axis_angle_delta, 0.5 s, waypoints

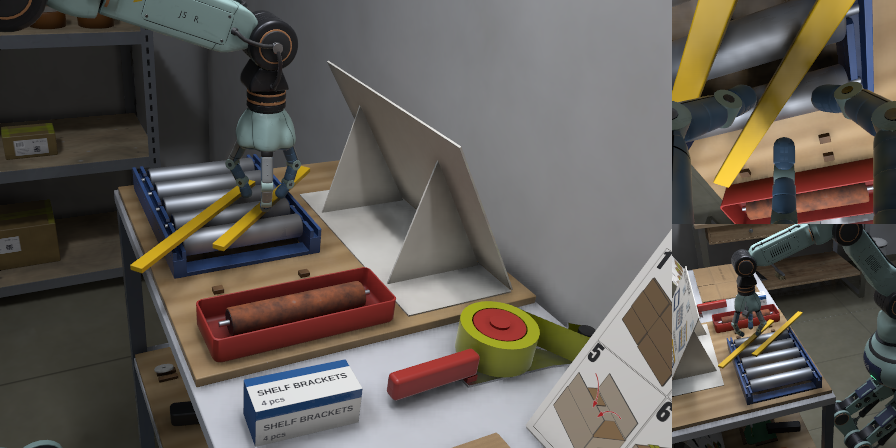R 525 -18 110, 0 1 -100, 69 -72 0, 45, tips 0 -31 146, 27 15 146, -26 15 146. Base. Camera 182 -938 596, 41 78 -48, 90 -43 7

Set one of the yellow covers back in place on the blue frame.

position: -0.1 0.2 -2.3; rotation: -0.52 0.45 0.72 0.7; gripper: 4.5; thumb: 0.0 0.0 0.0; index: 0.0 0.0 0.0; middle: 0.0 0.0 0.0
base: 0.0 0.0 0.0
